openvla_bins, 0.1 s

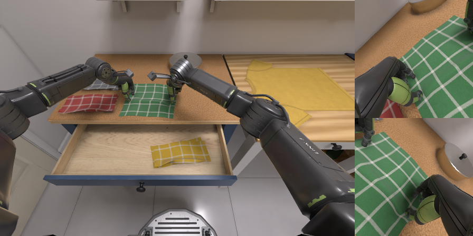R -31 -95 715, -6 72 69, -17 -69 70, 16, tips 15 26 124, 15 70 125, 7 43 74, -10 41 66, -22 39 60. L -230 -107 725, 7 71 70, -18 70 -69, 18, tips 15 -25 125, 14 -74 126, 7 -44 74, -10 -40 66, -21 -39 60. Base. Head 0 50. Camera 1307, 0 -64 -77

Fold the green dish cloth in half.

128 128 128 129 127 129 47 128 127 128 128 127 128 128 128 128 128 128 128 128 128 128 128 128 128 130 128 128 36 128 128 128 128 129 128 128 128 128 128 128 128 128 128 128 128 128 128 128 128
